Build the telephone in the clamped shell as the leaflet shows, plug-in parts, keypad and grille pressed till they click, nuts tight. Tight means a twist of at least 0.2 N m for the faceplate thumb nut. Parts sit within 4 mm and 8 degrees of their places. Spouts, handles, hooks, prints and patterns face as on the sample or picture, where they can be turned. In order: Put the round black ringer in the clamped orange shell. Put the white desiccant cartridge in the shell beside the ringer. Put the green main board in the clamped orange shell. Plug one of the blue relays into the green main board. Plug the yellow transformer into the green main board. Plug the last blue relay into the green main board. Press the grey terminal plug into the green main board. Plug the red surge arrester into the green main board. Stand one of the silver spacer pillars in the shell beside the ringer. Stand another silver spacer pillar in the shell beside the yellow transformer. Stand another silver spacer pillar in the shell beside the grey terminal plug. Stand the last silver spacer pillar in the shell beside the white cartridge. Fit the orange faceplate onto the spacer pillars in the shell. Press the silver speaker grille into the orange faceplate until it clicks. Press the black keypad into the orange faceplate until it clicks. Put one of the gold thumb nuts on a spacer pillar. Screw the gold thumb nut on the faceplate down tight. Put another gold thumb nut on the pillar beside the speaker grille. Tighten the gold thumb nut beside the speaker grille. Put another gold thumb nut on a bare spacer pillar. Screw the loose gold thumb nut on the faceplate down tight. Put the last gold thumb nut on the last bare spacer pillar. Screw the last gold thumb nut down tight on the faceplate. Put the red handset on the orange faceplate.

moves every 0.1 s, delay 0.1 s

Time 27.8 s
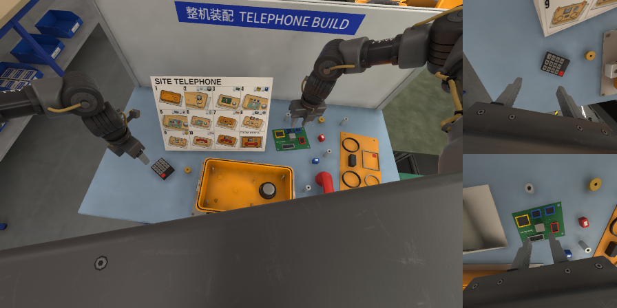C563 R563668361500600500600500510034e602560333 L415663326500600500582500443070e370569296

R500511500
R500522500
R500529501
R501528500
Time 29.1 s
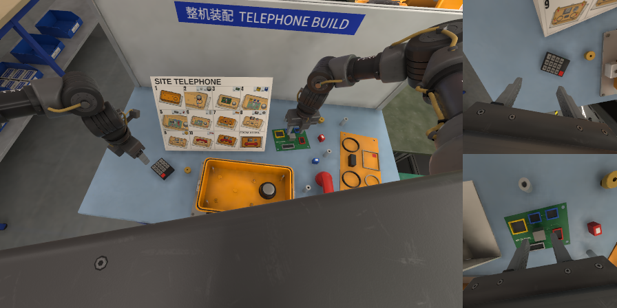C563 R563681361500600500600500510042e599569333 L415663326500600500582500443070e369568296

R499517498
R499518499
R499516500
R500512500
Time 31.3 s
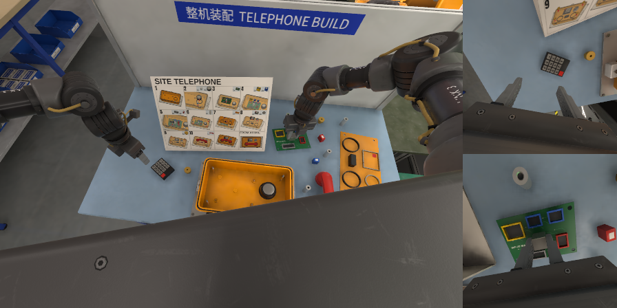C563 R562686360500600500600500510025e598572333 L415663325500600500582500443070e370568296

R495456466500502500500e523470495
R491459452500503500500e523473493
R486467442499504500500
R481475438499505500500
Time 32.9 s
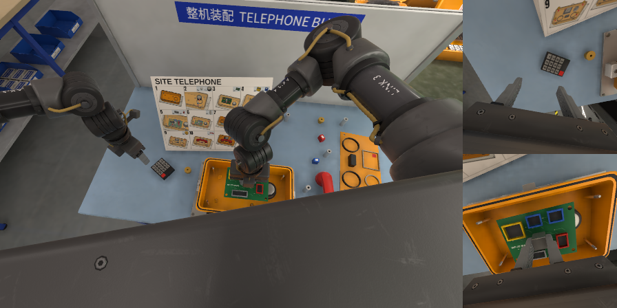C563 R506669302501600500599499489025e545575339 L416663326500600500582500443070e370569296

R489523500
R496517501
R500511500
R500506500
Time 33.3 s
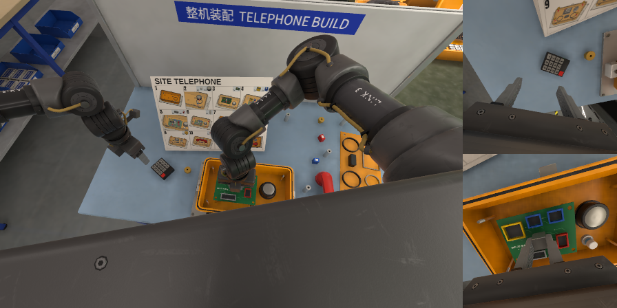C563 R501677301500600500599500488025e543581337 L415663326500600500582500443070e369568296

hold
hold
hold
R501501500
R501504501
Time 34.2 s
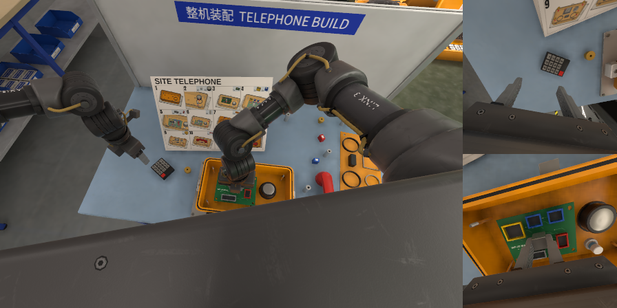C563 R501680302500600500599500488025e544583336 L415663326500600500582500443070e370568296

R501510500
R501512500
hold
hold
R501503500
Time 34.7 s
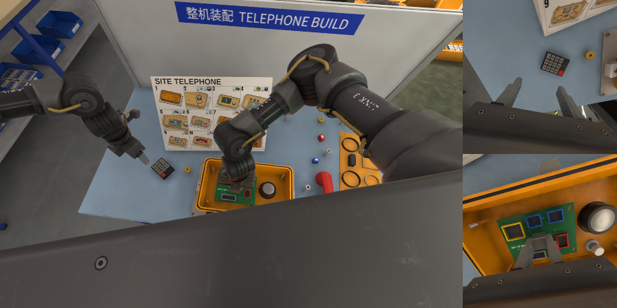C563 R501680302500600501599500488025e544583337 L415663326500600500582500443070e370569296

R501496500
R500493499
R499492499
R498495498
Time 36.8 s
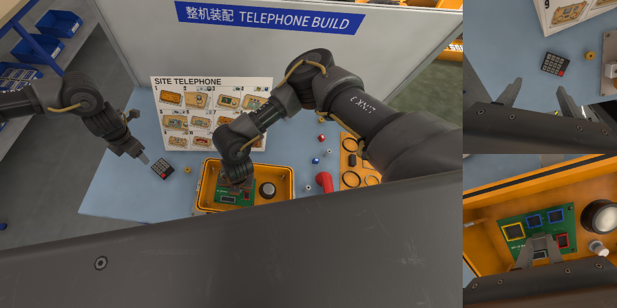C563 R501683301500600501599500488025e543586335 L415663326500600500582500443070e370568296

R500501500
hold
hold
R500500500500500499515
hold
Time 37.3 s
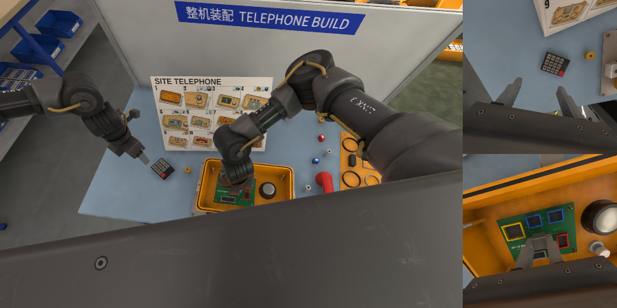C563 R501683301500600501599500488025e543586335 L415663326500600500582500443070e370568296

hold
hold
hold
hold
R500492500500500501500
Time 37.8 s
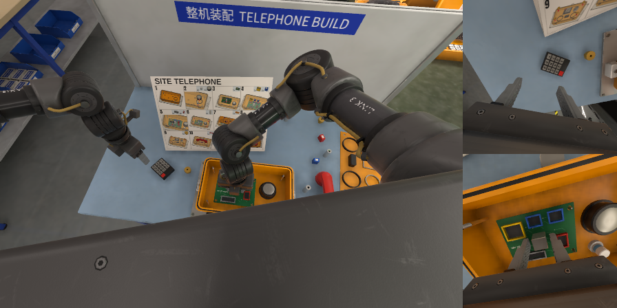C563 R501683301501600501599500488040e543586335 L415663326500600500582500443070e370568296

R502483500
R509471503e506475510
R521465507
R539469515
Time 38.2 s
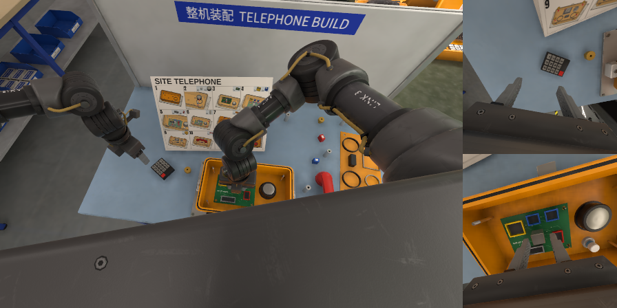C563 R503676302500600501599501488040e544582337 L416663326500600500582500443070e370569296

R555480521
R565492525
R568497526
R567500525e583487490
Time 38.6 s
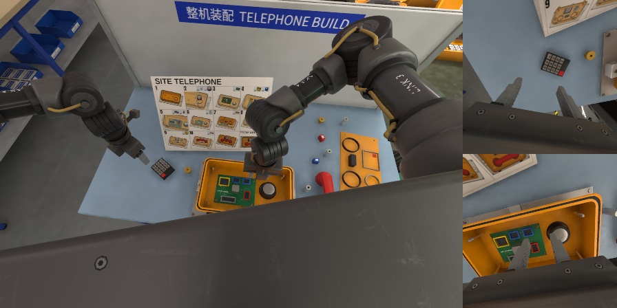C563 R527669311499600501599501488040e572571340 L415663325500600500582500443070e369569296

R567500526e584485483
R565500525e579486476
R566500526500500500500e575485470
R567501526e568485466
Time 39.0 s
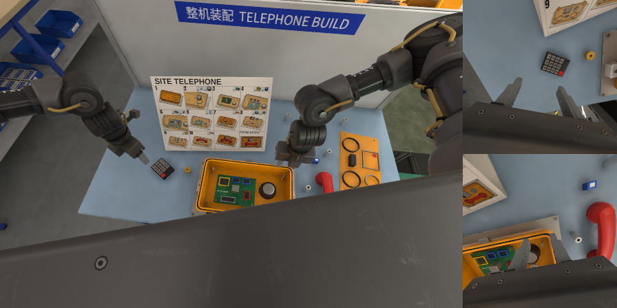C563 R553669321500600501599500488040e604566332 L416663326500600500582500443070e370569296

R567503526e559487464
R562508524e549494465
R555514521e539505467
R540521516e524514476
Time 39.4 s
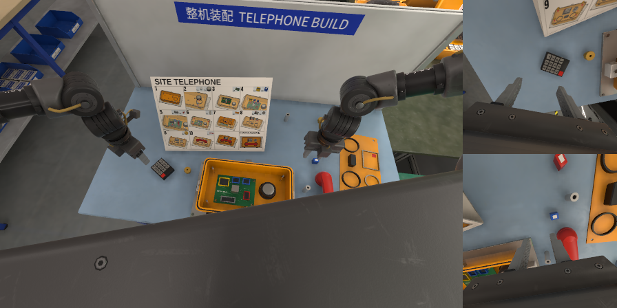C563 R574671330500600500599501488040e620563322 L415663326500600500582500443070e369569296

R527526511e510514488
R512524506e499512498
R504518502e497511500
R500509500e498507500
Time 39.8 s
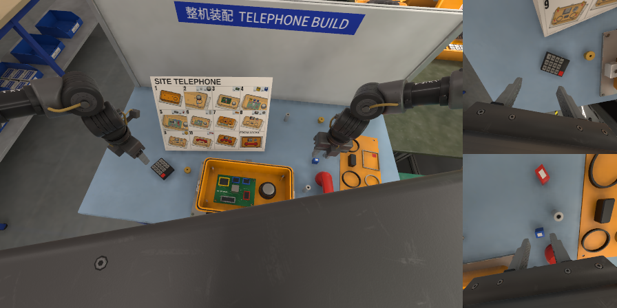C563 R584681333500600500599500488040e625568315 L415663326500600500582500443070e369568296

hold
hold
hold
hold
R499505499
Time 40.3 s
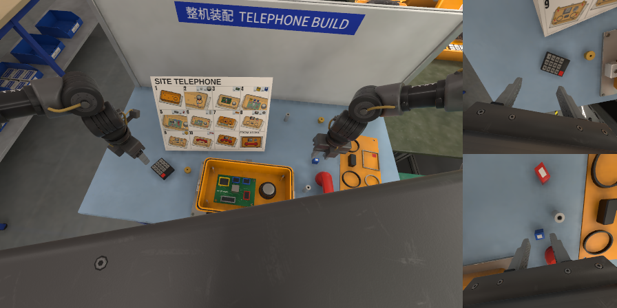C563 R584681333500600501599500488040e625569315 L415663326500600500582500443070e369569296

R498511498499500500500
R499518497
R499521499
R500518499
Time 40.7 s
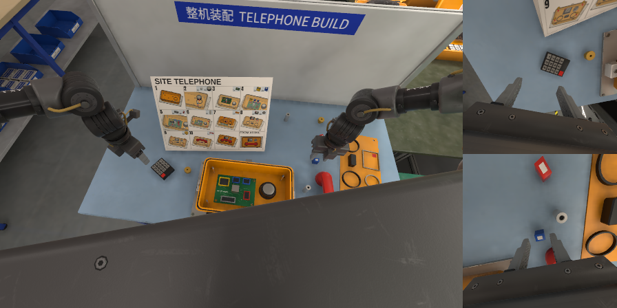C563 R583686333500600499599500488040e623573316 L415663326500600500582500443070e370569296

R500512500
R500506500
hold
hold
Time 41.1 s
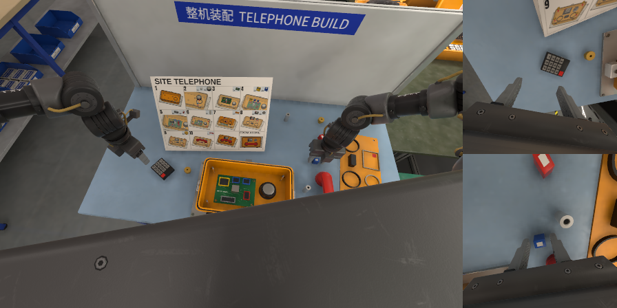C563 R583691332500600499599500488040e622575316 L415663326500600500582500443070e369569296

hold
R500500500500500500470
hold
hold
hold
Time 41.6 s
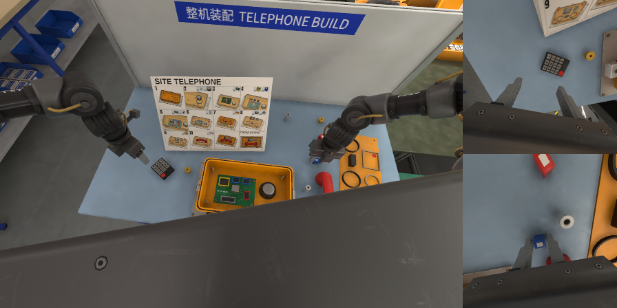C563 R583691333500600500599500488022e622575316 L415663326500600500582500443070e370569296

hold
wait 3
R499492500
R498482499
R492468498
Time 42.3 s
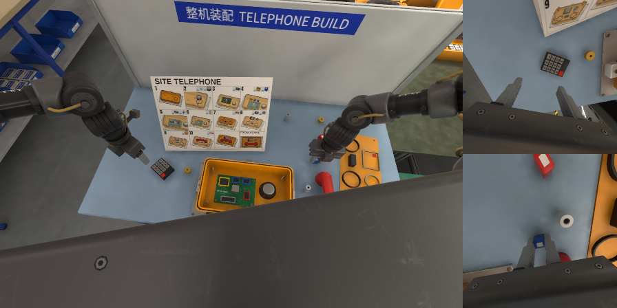C563 R583688332500600500599500488020e623573316 L415663326500600500582500443070e369569296

R484457495e503476504
R468454491e493476513
R454457487e479480523
R441467484
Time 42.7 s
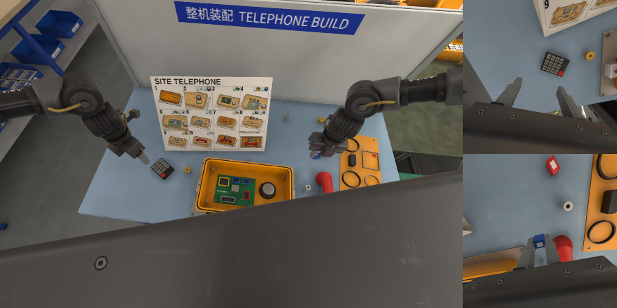C563 R572671330499600500599501488020e621565320 L415663326500600500582500443070e369569296

R435476483
R432487482
R430492482
R431497481e422508530
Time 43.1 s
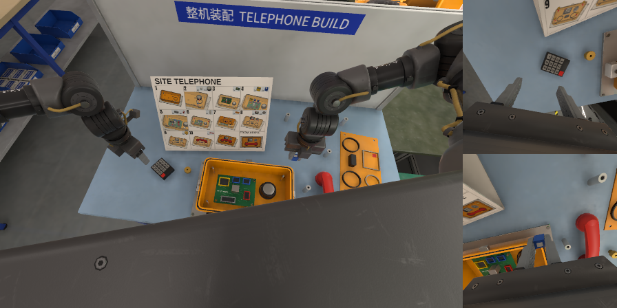C563 R547665323500600500599500488020e600566334 L415663326500600500582500443070e370568296

R431499481
R431502481
R432504481
R436510483
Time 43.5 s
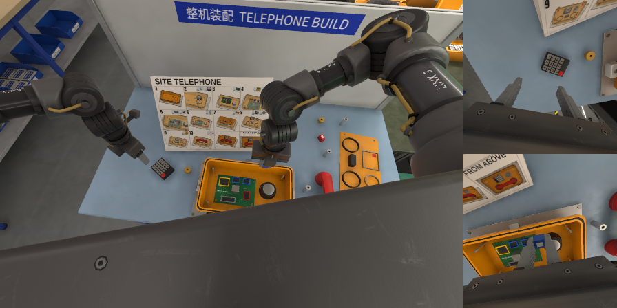C563 R524665317500600500599500488020e577569340 L416663326500600500582500443070e370569296

R444516485
R459524489e453521492
R474528493501500500500
R489525497
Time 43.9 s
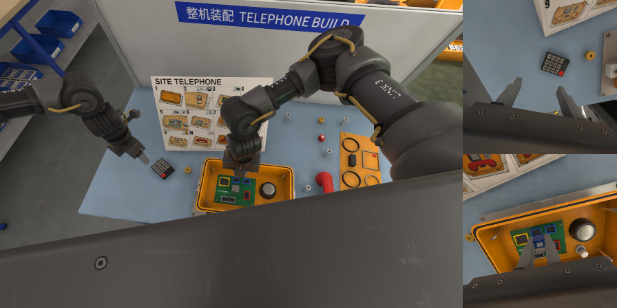C563 R504672312500600500599500488020e553576340 L416663326500600500582500443070e370569296

R497518499
R500510501
R501506500
R500503500
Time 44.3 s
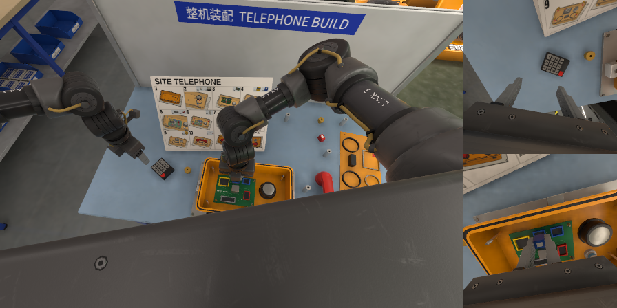C563 R502678311500600500599500488020e549581338 L415663326500600500582500443070e369569296

hold
hold
hold
R500502499
R499505499
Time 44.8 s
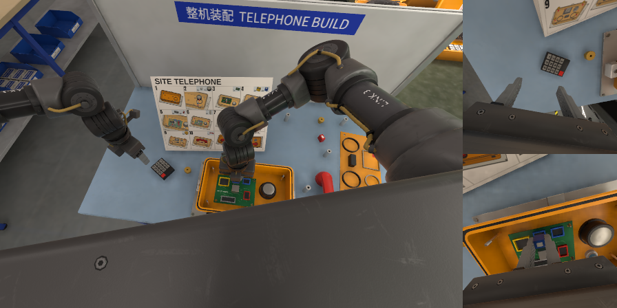C563 R502679311500600501599500488020e549582337 L415663326500600500582500443070e370569296

R499508499
R500509499
R501510499
R501510500
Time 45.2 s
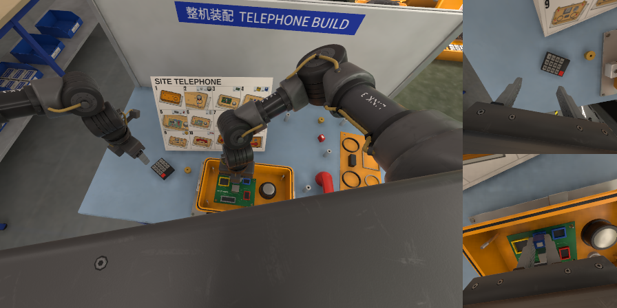C563 R502682311500600501599500488020e549584337 L416663326500600500582500443070e370569296

R500510500499500500500
R500511500
R500511500
R501510500
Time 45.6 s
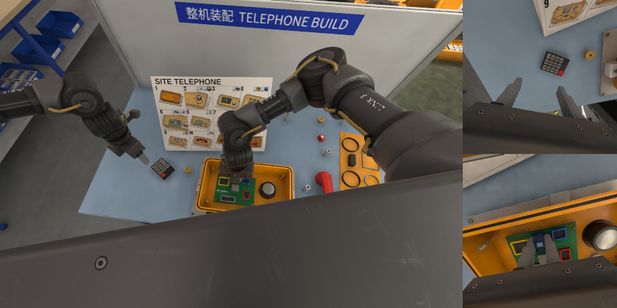C563 R501684311500600500599500488020e549585337 L415663326500600500582500443070e369569296

R501505500
R501501500
hold
hold
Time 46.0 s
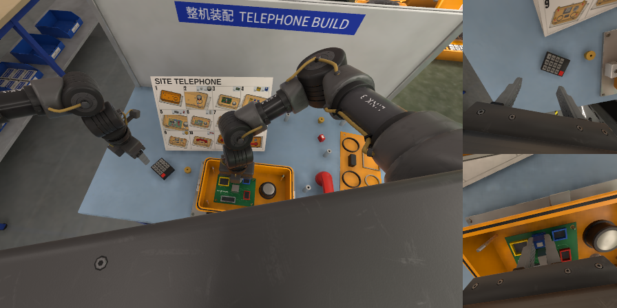C563 R502683311500600500599500488020e549585336 L416663326500600500582500443070e370569296

hold
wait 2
R500500500500500500510
hold
hold
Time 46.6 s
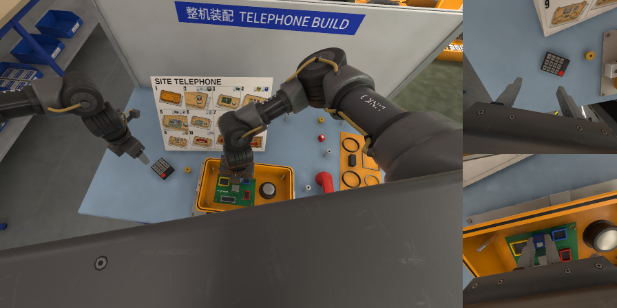C563 R502684311500600500599500488020e549585336 L416663326500600500582500443070e370569296

hold
R500500499
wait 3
R500492500 L499496496500499500476
R502482501 L497492491500498500500
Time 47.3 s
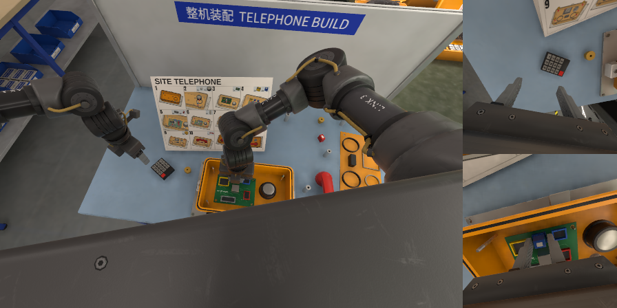C563 R502684311500600500599500488030e549585336 L415663326500600500582500443070e370569296

R512469508500495500500 L492490477500495500500
R524463515500489500500 L486493463500492500500e478491480
R538464523500483500500 L482496449500489500500e472490472
R547472528500479500500 L480498442500488500500e470493466
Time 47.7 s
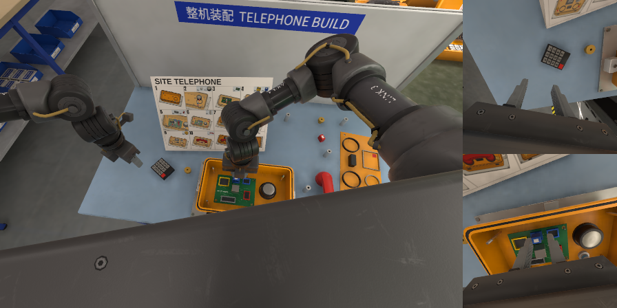C563 R507672314500600500600500497030e558574341 L412660316500600500587500450046e362565289

R547480528500480500500 L480499442500487500500e469498461
R539486524500483500500 L482501447499488500500e474502463
R527490516500488500500 L484503457499490500500e480503468
R518494511500492500500 L487505466499493500500e486503475
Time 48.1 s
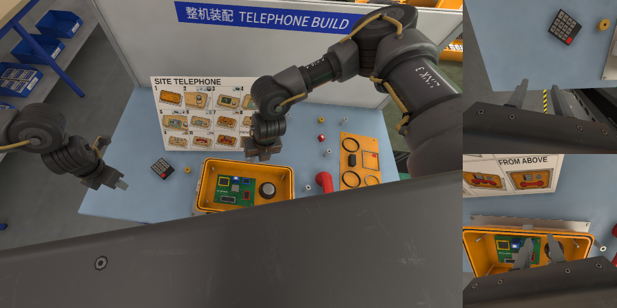C563 R522665324499600500598500519030e573566341 L405660297500600501593500463046e353565278

R508497505 L492508480
L496509491500498500500
L500507499
L500503501
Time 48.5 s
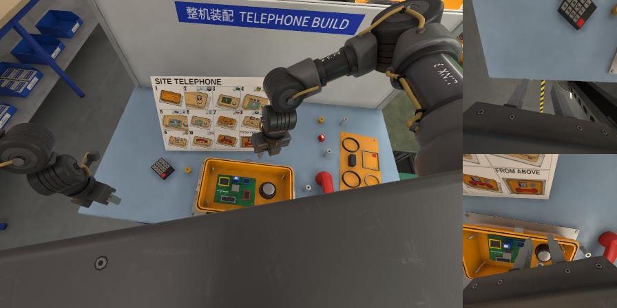C563 R527663326499600500596501526030e579564341 L402662287500600500595500469046e350567271

hold
hold
B500500499
B501500493
B503500482
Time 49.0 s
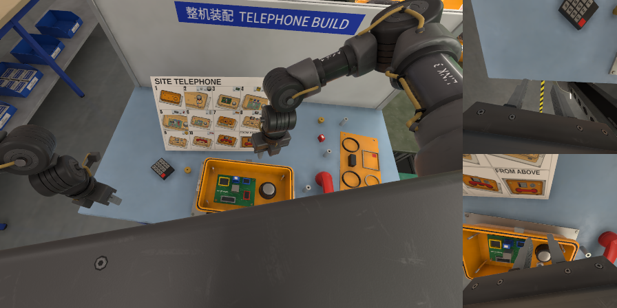C563 R527663326500600500597500526030e579564341 L401663287500600500595500470046e350567271

R502501501 L501500501 B505500467
B506500455
R503501501 B507500444
L502499501 B509499436
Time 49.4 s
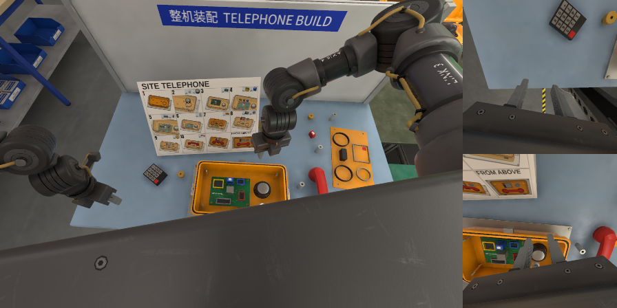C563 R527663326500600500597500526030e582564339 L402663288500600500595500470046e351567274

L501499500500501500500 B510499429
B510499426
B510499423
L501500500 B510499425
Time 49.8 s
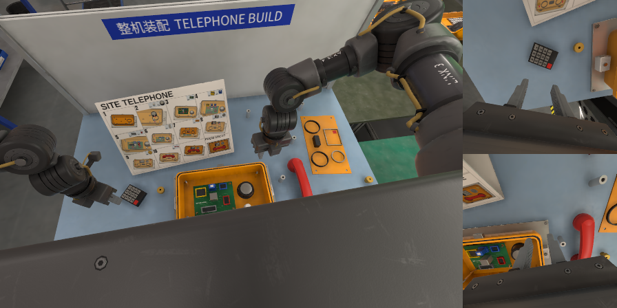C563 R527663326500600500597500526030e579564341 L402663288500600500595500469046e350567270

B510499429
B509499434
B508499442
L499500499 B507500451
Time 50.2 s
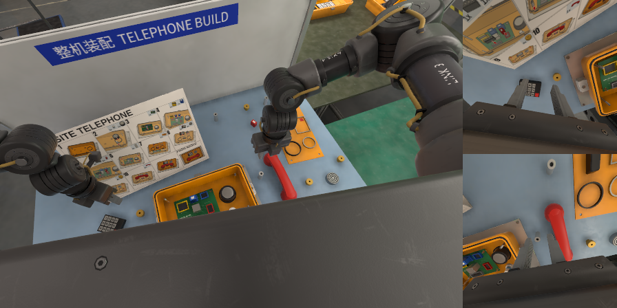C563 R527663326499600500597501526030e579564340 L402663288500600500595500469046e349567270

B505500464
L499500499 B503500477
L499500498
R498499499 L499500498500499500500
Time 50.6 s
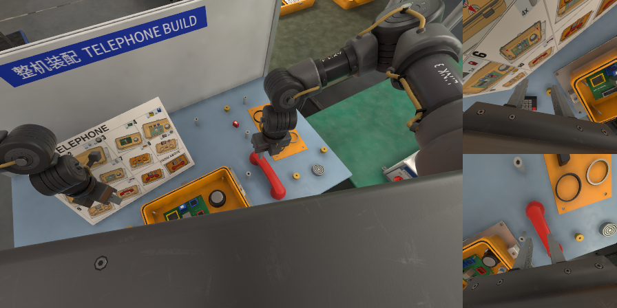C564 R527663326499600500597501526030e579564340 L401663288500600500595500469046e349567270

L499500498
hold
hold
hold
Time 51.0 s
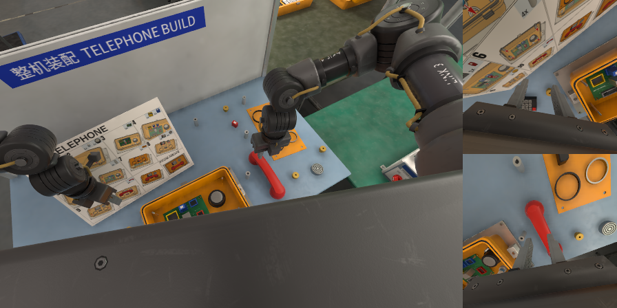C563 R527663326500600500597500526030e579564341 L402663287500600500595500470046e350567271

hold
hold
hold
L500491500
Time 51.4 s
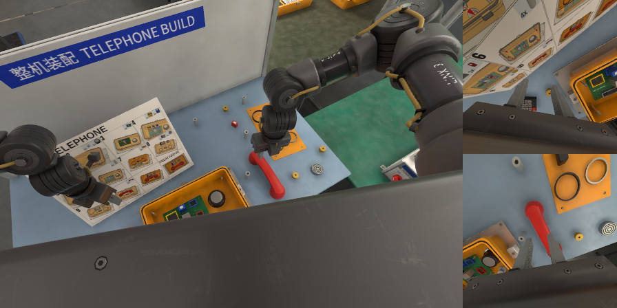C563 R527663326500600500597500526030e579564341 L401663287500600500595500470046e350567270

L500480500
L500463500
L500450500e497457504
Re501500500 L498438505e499440504
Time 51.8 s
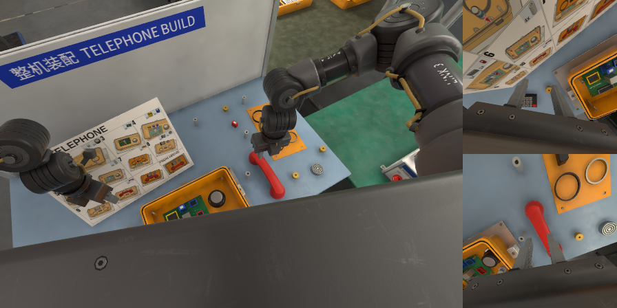C563 R527663326500600500597500526030e579564341 L402656287500600500595500470046e349563270

L495433511501499500500e500433498
L487437525502498499500e498442486
L479446538504498499500e496458480
L469460549505497498500e494478479
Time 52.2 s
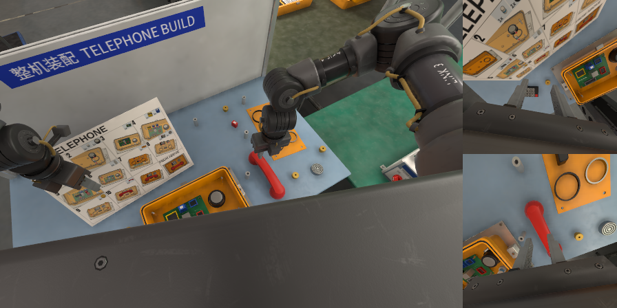C563 R527663326499600500597501526030e578564341 L398629294501600503596500471046e347537266

L461472555506497498500e493491482
L453484556507497498500e494498485
L449492553508497498500e496502489
L444500549508496499500
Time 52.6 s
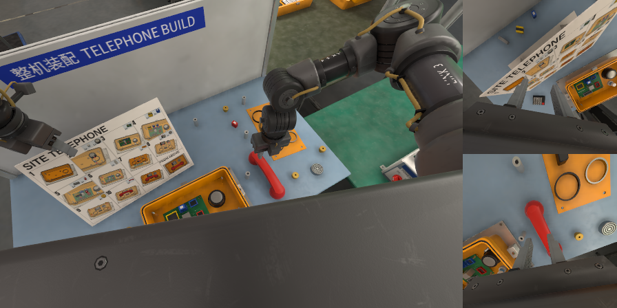C563 R527663326500600500597500526030e579564341 L386620312503599510597499474046e346535262

L441507544508496499500
L439520537508496499500
L441531531508497499500
L447545523507497500500
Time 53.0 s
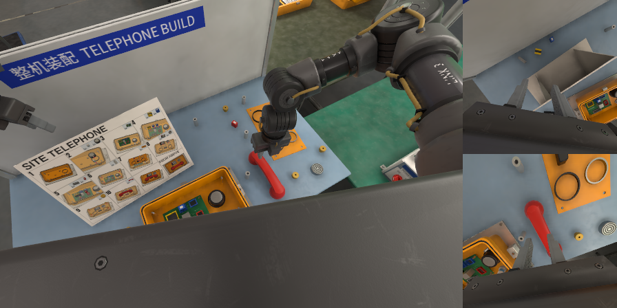C563 R527663326499600500597500526030e579564341 L364621329505598519598499479046e344538259

L456556517505498500500
L470565510504498501500
L482571506
L492574502
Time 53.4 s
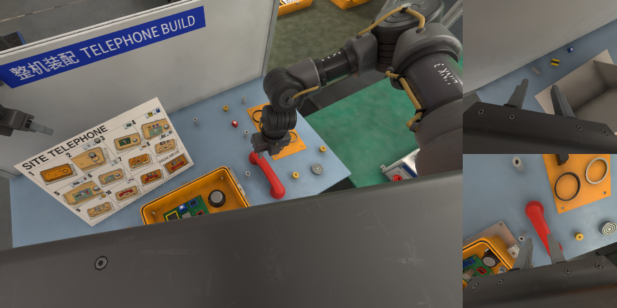C563 R527663326500600500597500526030e579564341 L346644337505596526598499482046e345552264

L497574500e512539520
L501569500e514538520
L505561501e516536519
L516543506
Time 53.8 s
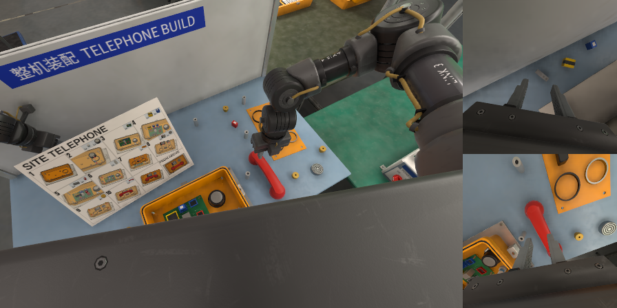C563 R527663326500600500597500526030e579564341 L344668338505596527598500482046e349563270

L525523511
L530509515
L530504515
L528504514
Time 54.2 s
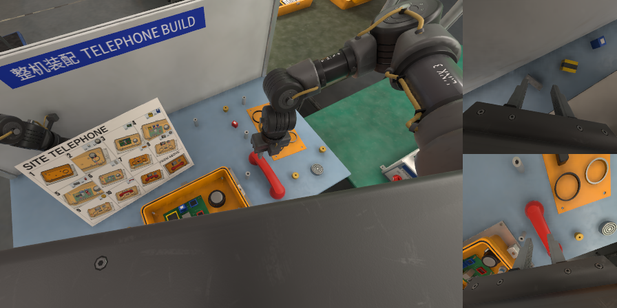C563 R527664326500600500597500526030e579564341 L352680341505596527598500482046e354572276

L528504514
L525503513
L523502512
L517502509
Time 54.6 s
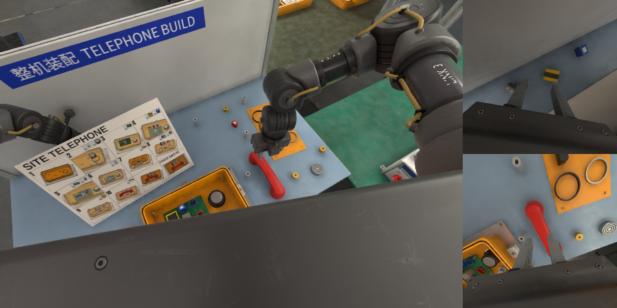C563 R527663326500600500597500526030e579564341 L363682347504596527598500482046e359574282

L512501506
L505500503
hold
hold
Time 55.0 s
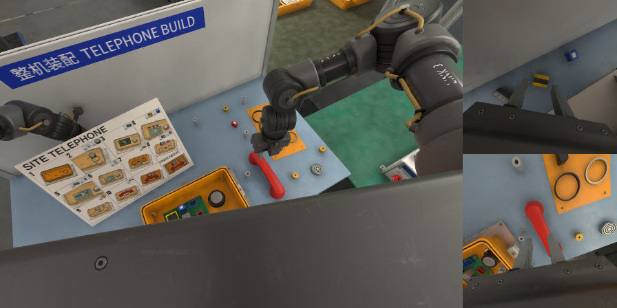C563 R527663326500600500597500526030e579564341 L367682350504596527598500482046e360575283

L500500500
hold
L501502501
L501506502500500499500e504502505
L502512504
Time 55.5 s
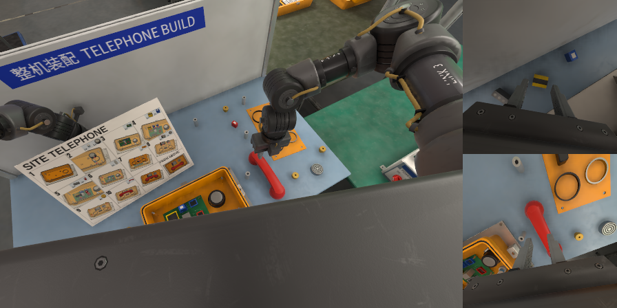C563 R527663326500600500597500526030e579564341 L368683350505596527598500482046e361575284

L501517506
L502517506500501500500
L501514504
L501508502
